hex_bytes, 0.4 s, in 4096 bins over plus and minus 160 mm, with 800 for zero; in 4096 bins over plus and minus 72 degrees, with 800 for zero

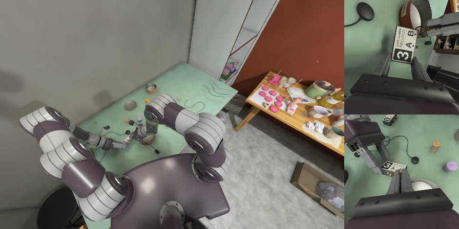R -270 729 320, -71 69 10, 15 0 99, 8. L -338 771 265, 66 74 7, 69 -57 -44, 54. Base. Camera 842, 0 83 56, 100 0 0

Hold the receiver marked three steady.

7E07F8858800800800FFF78B80290E80197460A86A800800800
